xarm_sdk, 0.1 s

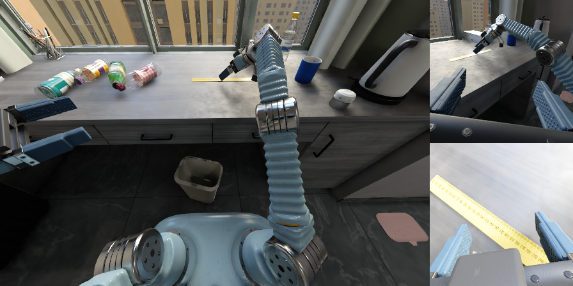R 744 -84 792, 50 50 -71, 71 -71 0, 92. L 264 266 925, 63 -77 -7, -77 -62 -11, 94. Camera 49 -1 1105, 64 -1 -77, -2 -100 0
right.set_servo_cartesian([743.6, -84.2, 792.3, -180.0, -44.7, 44.8])
right.set_gripper_position(831)
left.set_servo_cartesian([264.4, 265.6, 925.5, -121.9, -82.5, -109.0])
left.set_gripper_position(850)

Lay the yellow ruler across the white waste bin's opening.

right.set_servo_cartesian([738.6, -84.5, 781.6, -180.2, -44.8, 45.5])
left.set_servo_cartesian([264.3, 265.6, 925.5, -121.7, -82.4, -109.1])
